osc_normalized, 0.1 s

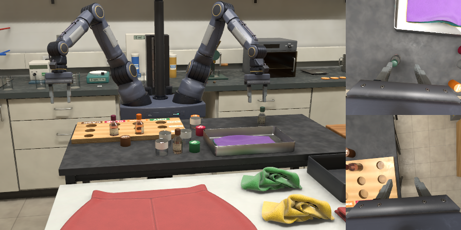R 404 -484 171, 25 0 -97, -1 -100 0, 59. L 406 410 138, 17 -1 -98, -1 -100 0, 60. Base. Camera 2005 -222 550, -95 14 -28, 15 99 -1

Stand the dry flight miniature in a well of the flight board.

[0.000, 0.000, 0.000, 0.000, 0.000, 0.000, -0.08, -0.001, 0.041, -0.035, 0.000, 0.000, 0.000, -0.09, 0.000, 0.000, 0.000]
